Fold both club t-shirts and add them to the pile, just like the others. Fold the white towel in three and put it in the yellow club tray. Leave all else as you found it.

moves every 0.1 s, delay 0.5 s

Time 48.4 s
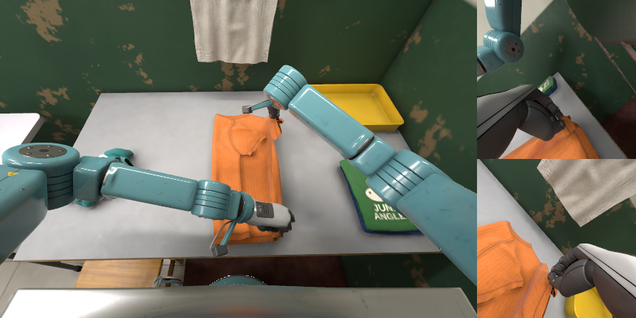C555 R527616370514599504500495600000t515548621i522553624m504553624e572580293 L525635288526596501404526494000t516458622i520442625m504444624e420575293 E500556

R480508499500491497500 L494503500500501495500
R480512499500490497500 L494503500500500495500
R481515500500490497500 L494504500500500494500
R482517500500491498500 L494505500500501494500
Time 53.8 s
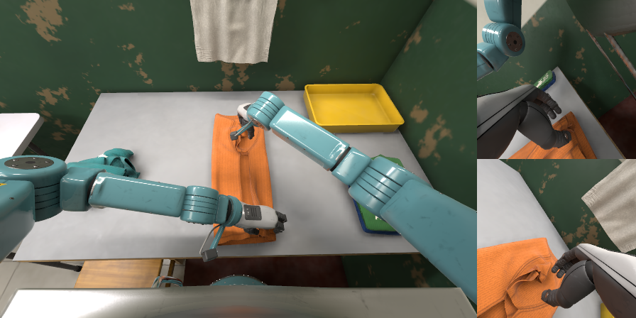C555 R509631368506599509468493594037t515521625i521573625m504573626e566583291 L519639289521598501403521488037t515479624i521427625m504427625e415578289 E500556

R490511499501498500500 L486501501500496503500
R481506498501496500500 L485501501500497502500
R473501498501495499500 L485500501500497501500
R468500497501495499500 L485500501500498500500
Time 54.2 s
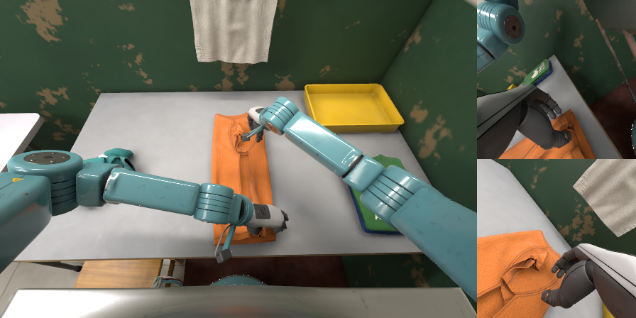C555 R515635368500600508473493596037t515521625i521573625m504573626e572586288 L519640289505600500402505480037t515479624i521427625m504427625e421578291 E500556

R467500497502495500500 L484500500500497500500
R468501496502494500500e481495504 L483500499500496500500
R476501497502495499500 L487500500500497500500
R489500499501497499500 L494500500
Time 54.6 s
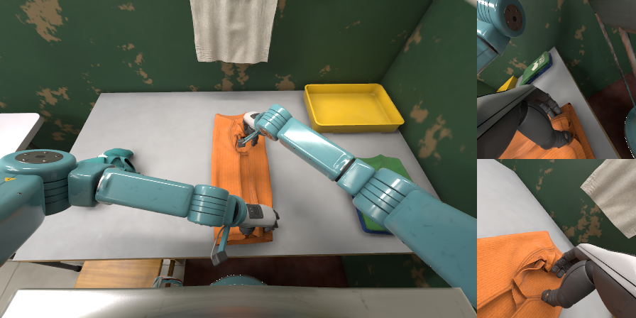C555 R510639367500600509470492595037t515521625i521573625m504573626e569587287 L513640289500600500403500475037t515479624i521427625m504427625e419577291 E500556

R498500500500499500500
R501500500
L500500500
hold
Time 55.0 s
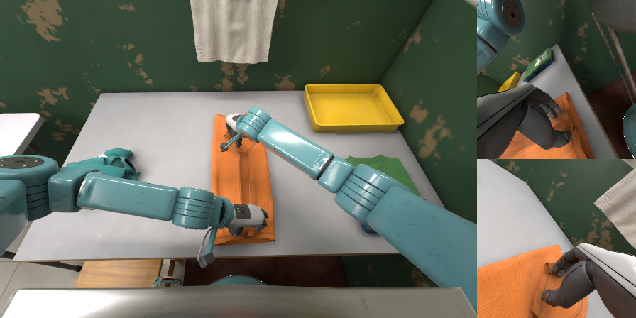C555 R496639366500599511462490592037t515521625i521573625m504573626e560586289 L506640289500600500405500470037t515479624i521427625m504427625e412577288 E500556

R498500500 L498500500
R487501498501497500500 L492500500500497500500
R475501496502494500500 L484500499500495500500
R475500495502493499500 L480501500500495500500
R484499496502494499500e494495504 L479500502500494500500
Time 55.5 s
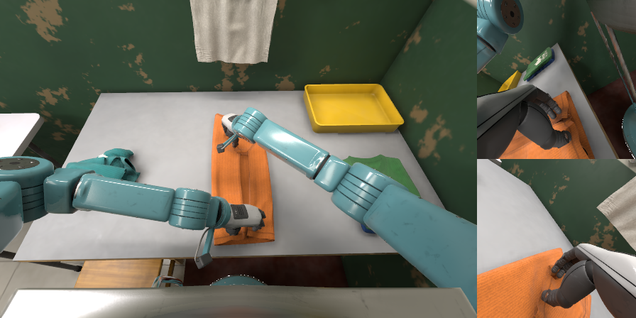C555 R494639366500599512460489591037t515521625i521573625m504573626e558585289 L505640289500600500405500470037t515479624i521427625m504427625e410577288 E500556

R495495497501496500500e504495505 L480497505500492500500
R503489497499498500500e511495505 L480493507500491500500
R508484495498500500500e516496505 L480489510500490501500
R511479495498500500500 L480486513500490500500
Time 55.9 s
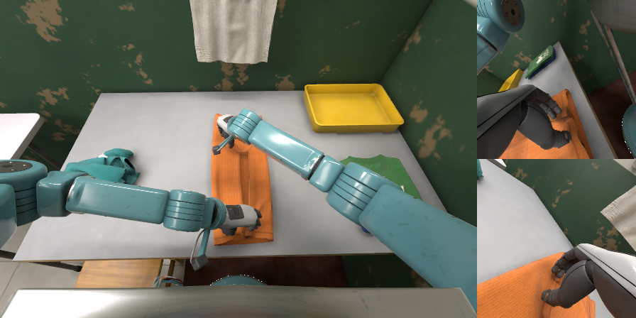C555 R489640365500599513457488589037t515521625i521573625m504573626e554585289 L501640289500600500406500466037t515479624i521427625m504427625e407577285 E500556

R514476496498500500500 L481485514500490500500
R516477496498500500500 L481484515500490500500
R516482496498500500500 L482486516500490500500
R516487497498500500500 L483488517500490500500
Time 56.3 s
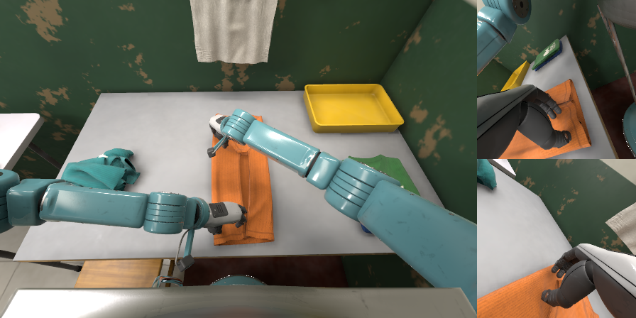C555 R486637363500599514451488586037t515521625i521573625m504573626e557583292 L492638292500600500411501454037t515479624i521427625m504427625e397575280 E500556

R516491497499501500500 L484490516500491500500
R515494498 L484492516501492500500
R516496498500502500500 L485493517502493500500e492490498
R517496498e512504495 L485493518502493500500
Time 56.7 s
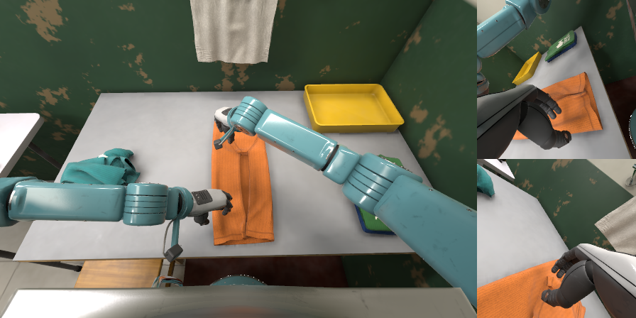C555 R492627361500599511451490587037t515521625i521573625m504573626e565581293 L483631298501600500419501441037t515479624i521427625m504427625e391570277 E500556

R518497498499501500500 L486493519502493500500
R519497499499501500500 L486493520501493500500
R520497499500502500500 L487493520501492500500
R521497500 L487493522502492500500
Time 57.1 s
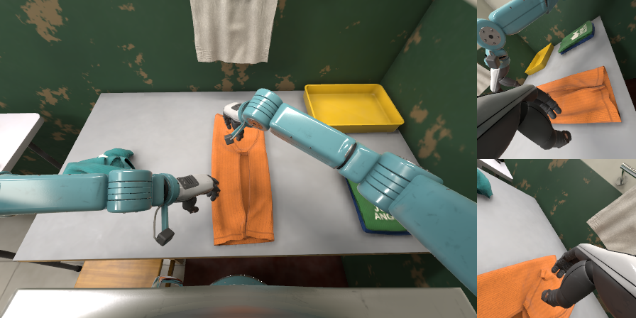C555 R498623360500599510452491587037t515521625i521573625m504573626e570581292 L477628304501600501426501432037t515479624i521427625m504427625e387567275 E500556

R521497500500502500500 L487494522502493500500
R522497500 L488495523502493499500
R523498501500501500500 L489495524502492499500
R523498501500501500500 L490495525501492500500
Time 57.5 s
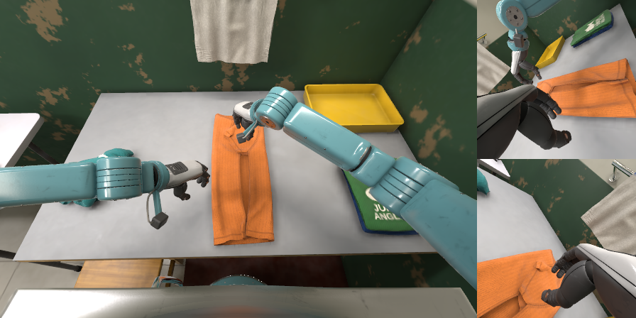C555 R506622359500600510454491588037t515521625i521573625m504573626e576582290 L471625312501600503434503425037t515479624i521427625m504427625e384563274 E500556

R524499501500502500500 L490495526501493500500
R524499502 L490497525502493500500
R523499502499501500500 L492498524502493500500
R522499502500501500500 L493498523501494500500e504497507
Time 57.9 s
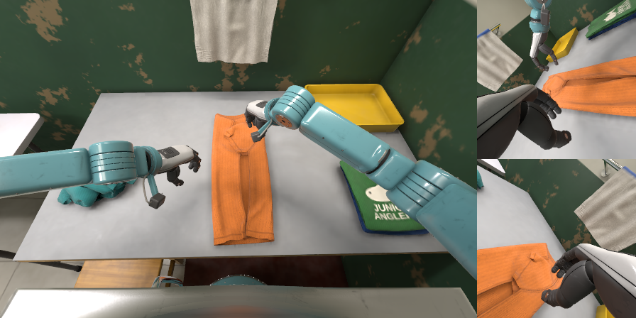C555 R515621359500599510456491589037t515521625i521573625m504573626e583582288 L465622322501600506443505418037t515479624i521427625m504427625e383561274 E500556

R520499502500501500500 L494498520501495500500e504496507
R517499502500501500500 L495499517501496500500
R513500501500501500500 L497499513501496500500
R510501501 L497499511501497500500
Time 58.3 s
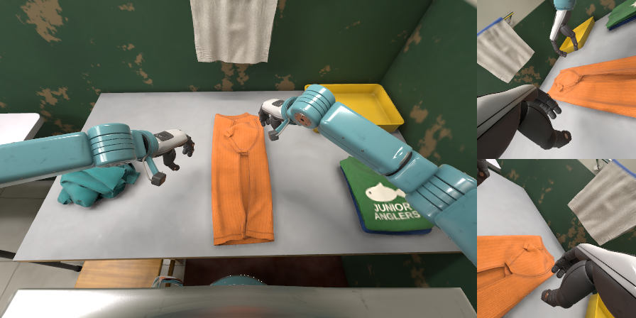C555 R525620360500599510458491590037t515521625i521573625m504573626e590581285 L461620333501600508452507412037t515479624i521427625m504427625e384561275 E500556

R507500501 L498500508501498500500
R505500501 L499500505
hold
hold
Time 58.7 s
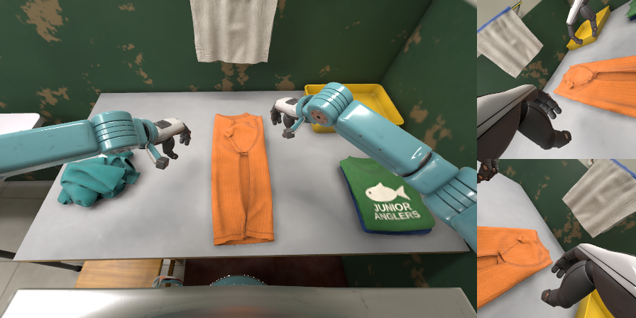C555 R534619361500599510459491591037t515521625i521573625m504573626e596580283 L458620341500600509459508409037t515479624i521427625m504427625e386560278 E500556

hold
R498499503499501500500 L503499504
R496497506 L506498510499499500500
R493495512499501500500 L509495519
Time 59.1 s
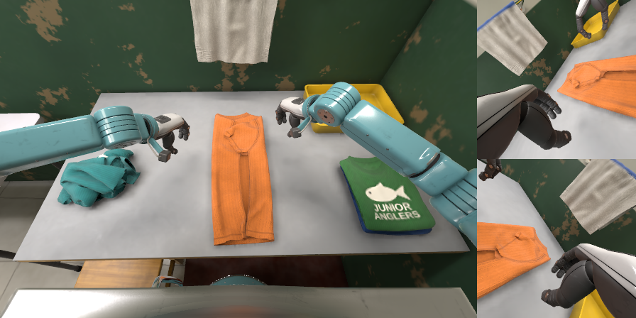C555 R537620361500599510460491591037t515521625i521573625m504573626e598579282 L457620345500600510462509408037t515479624i521427625m504427625e387560279 E500556

R491493517499501500500 L512493526499498500500
R489492519499502500500 L515491529499498500500
R489491520498502500500 L516491530498498500500
R489491520498502500500 L516491530
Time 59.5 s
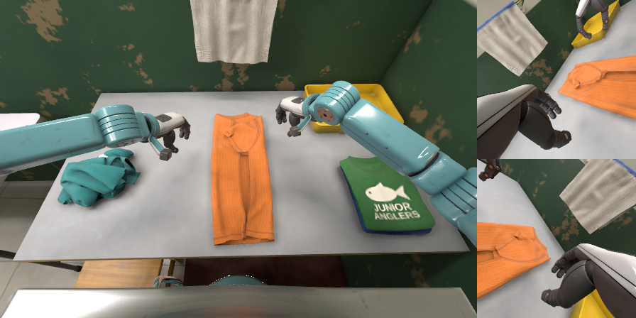C555 R537619362500600509460491591037t515521625i521573625m504573626e597579283 L458619346500600510462509408037t515479624i521427625m504427625e388560280 E500556

R489491520499502501500 L515492530499499499500e525493519
R489491520499502501500 L515491530499498499500
R489491520499502500500 L515491530499498500500
R489492519499502500500 L516492530499498500500
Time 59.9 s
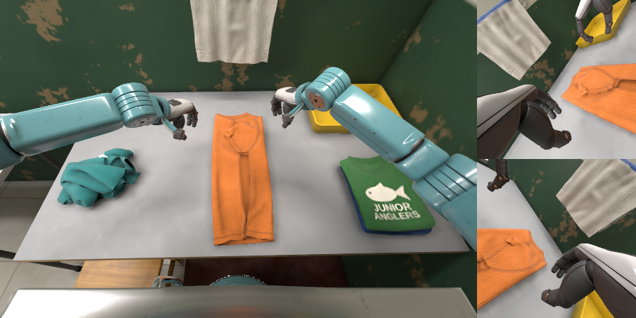C555 R532616370500600507463494593037t515521625i521573625m504573626e589576290 L464616359500600507465506406037t515479624i521427625m504427625e398559289 E500556

R489492519498502500500 L516491530499498500500
R490491520 L515491529498498500500
R489491520499502500500 L515491530
R489492520499502500500 L515492530499498500500
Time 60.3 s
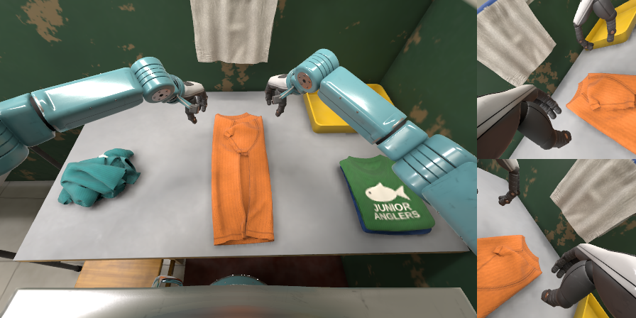C555 R528613378500600505465496594037t515521625i521573625m504573626e582573295 L470613370500600505467505406037t515479624i521427625m504427625e406557296 E500556

R490492519499502500500 L514492528
R493494514499501500500 L511494522500499500500
R495496509 L507496514500499500500
L503498507
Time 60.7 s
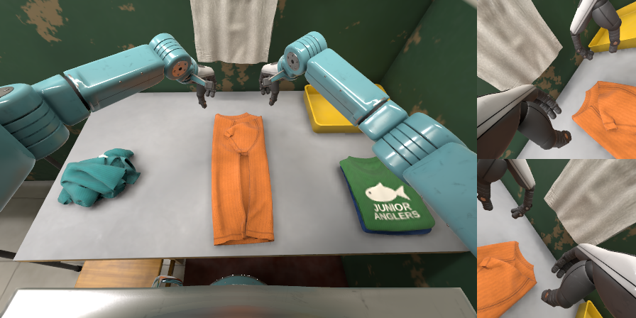C555 R524609386500600502467498594037t515521625i521573625m504573626e572567300 L477609383500600502469502405037t515479624i521427625m504427625e421555302 E500556

R499499501
hold
hold
L500501500
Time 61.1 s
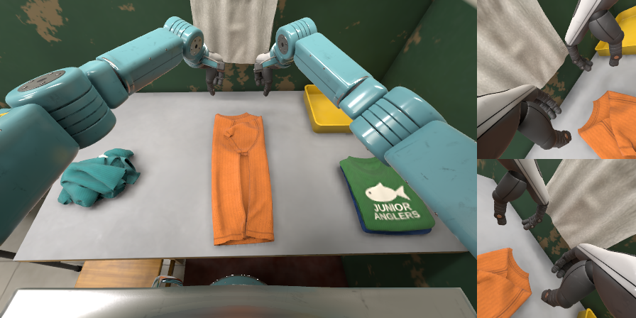C555 R520606393499600499469500595037t515521625i521573625m504573626e559559305 L482606393500600500471500404037t515479624i521427625m504427625e440551306 E500556

R500505500e500505501 L500505500e499506501
R500512501e501516502 L500512500e497517502
R500520501499500500500e501527502 L500520500499500500500e495528503
R500525501e502533502 L500525501e494534503
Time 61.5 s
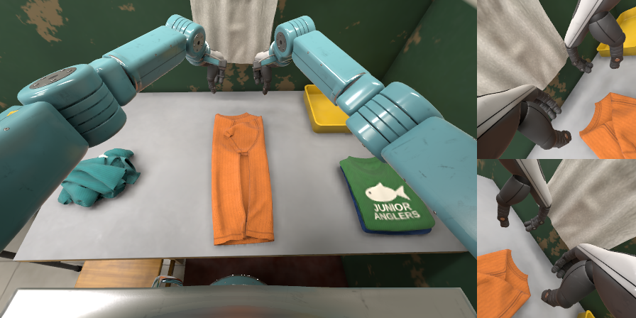C555 R519606393500600500469500595037t515521625i521573625m504573626e557557305 L483606395500600500472500404037t515479624i521427625m504427625e445550306 E500556

R500527501e502534502 L500527501e494535503
R500524500e504532502 L500524500e494533503
R500521500e504530502 L500521500e493530503
R500520500e504529503 L500521500e494529504
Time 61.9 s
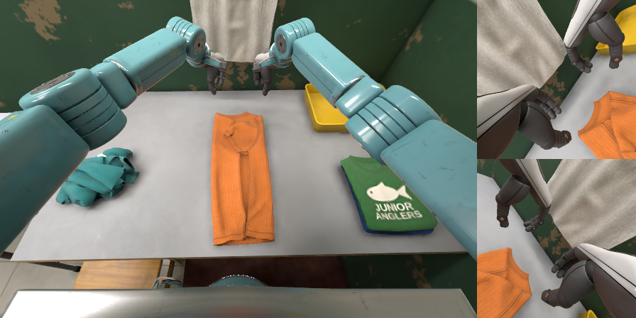C555 R519607393500600500469500595037t515521625i521573625m504573626e557557304 L483607394500600500471500404037t515479624i521427625m504427625e444551306 E500556

R500521500e503530503 L500521500e494529504
R500520500e503530503 L500520500e494530504
R500520500e503530503 L500520500e495531503
R501519500e503529503 L500519500e496530503
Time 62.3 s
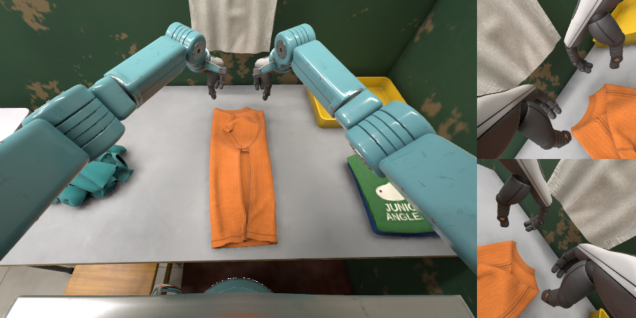C555 R519608389500600499469501595037t515521625i521573625m504573626e558562302 L483608390500600500472500404037t515479624i521427625m504427625e442556303 E500556

R500519500e502529503 L500518500e496530503
R500518500e501530503 L500518500e497531503
R500515500e501530503 L499516500e497532503
R500508500e501525503 L500508500e498527503
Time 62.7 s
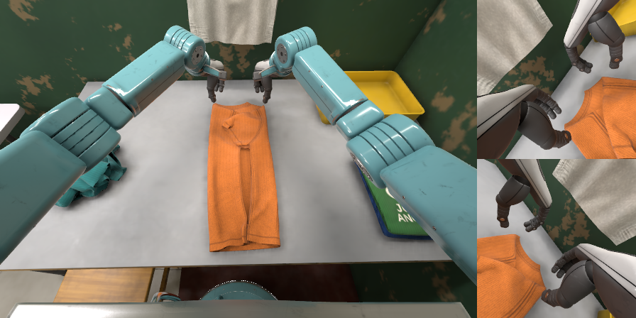C555 R519608386500600499469501595037t515521625i521573625m504573626e560566299 L483608387500600500472500404037t515479624i521427625m504427625e439560301 E500556

R500502499501500500500e500513501 Le501514501
hold
R499499499 L500499499
R499502500
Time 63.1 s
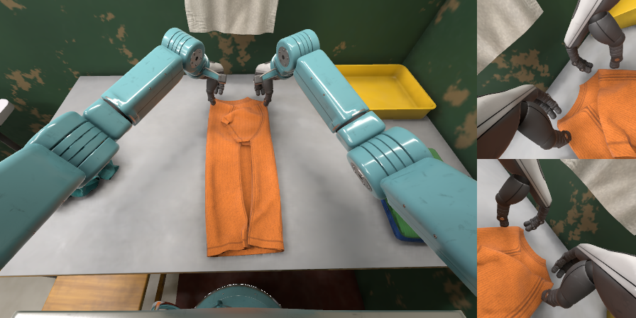C555 R519607382500600499469501595037t515521625i521573625m504573626e561570296 L483607382500600500472500404037t515479624i521427625m504427625e437564298 E500556

hold
R500501500 L500502500
R499504500 L501504500
R498508500 L502507500
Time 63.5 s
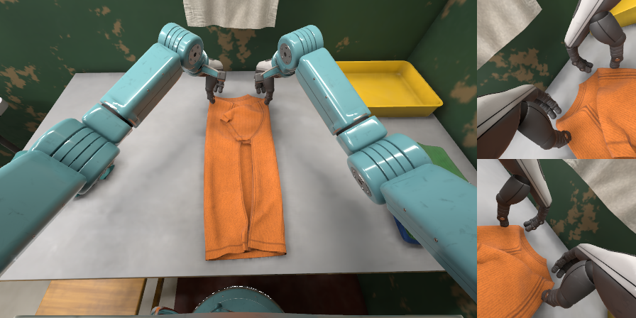C555 R519604380500600500469499595037t515521625i521573625m504573626e561573295 L483604381501600500472500404037t515479624i521427625m504427625e437568297 E500556

R498509500 L502509500
R499508500 L502508500501500500500
R500506500 L501505500
R500504500 L500503500
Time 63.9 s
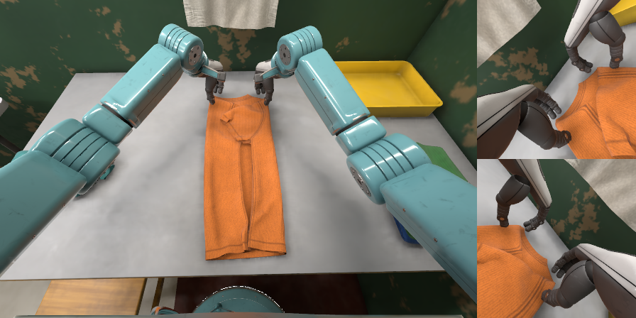C555 R519605380500600500469500595037t515521625i521573625m504573626e561573295 L483605381500600500472500404037t515479624i521427625m504427625e437568297 E500556

R500503500 L500503500
R500503500 L500504500
R500504500 L500504500
R500504500 L500503500
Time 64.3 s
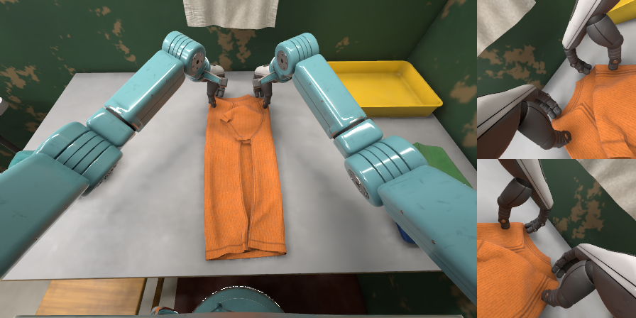C555 R519608380500600500469500595037t515521625i521573625m504573626e560574295 L483608381500600500472500404037t515479624i521427625m504427625e438569297 E500556

R500504500 L500503500
R500504500t500502500i500499501m500499500 Li500499500
R500504499i500498500 L500503499t500495499i500502500m500502500
R501504498t500504500i500497500m500496500 L500503498t501488498i500507499m500504499
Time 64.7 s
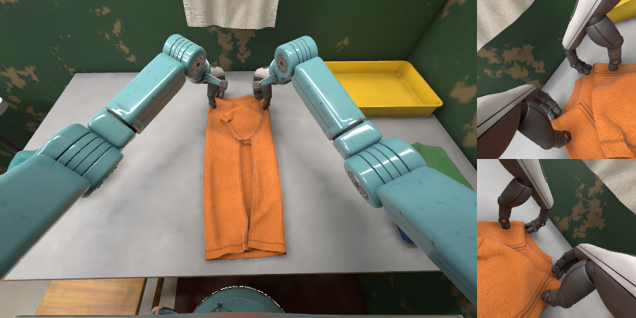C555 R519610380500600500469500595037t515521625i521573625m504573626e560574294 L483610381500600501471501404037t515479624i521427625m504427625e438570296 E500556

R502504498t501507499i500497499m500498499 L499503498t502480495i499512497m500506498
R501504498t502514497i500493498m500495498 L499503498t503475492i499516496m500509497
R501504498t502522494i499487497m500493498 L499502498t502480494i499513497m500508498
R501503497t503524492i499485496m500492498 L499502498t501487496i500509498m500507499
R501502497t502519493i499488497m500493498 Lt500493498m500505499
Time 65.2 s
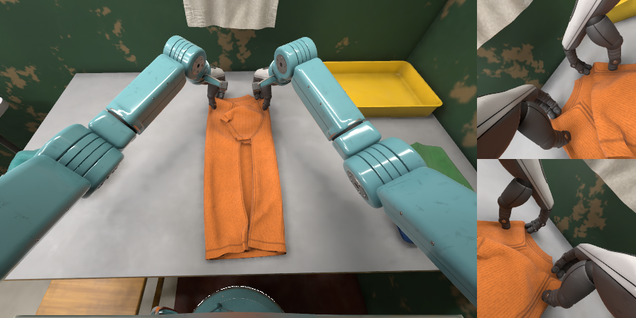C555 R518610380500600500469500595036t514521625i521572626m504572626e560574294 L483610381500600501471501404036t515478624i521427625m504428625e438570296 E500556

R501502498t501512496i500492498m500494499 L499502498t500493498i500508498m500505500
R501502498i500492498m500495499 L499502497t500494498
R501503498t501511496i500490497m500494499 L499503497t500493498i500509498m500504500
R501503498t501511496m500494499 L499503498m500504500
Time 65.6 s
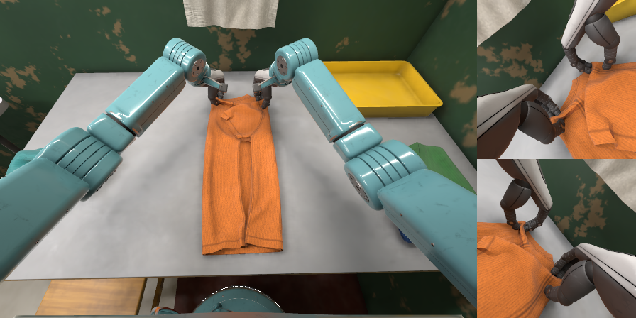C555 R519611379500600500469500595011t516537621i521561623m504565624e561576293 L483611379500600500471501404001t517456619i520441622m504437623e437571295 E500556

R501504497t501513495i499488496m500493498 L499504498t500490496i500511496m500505499
R502504497 L498504498t500490496
R502504497t501514494i499487496m501493498 L498504497t500487494i499513495m501505498
Rt501515494i500486495 Lt500486494m501505498
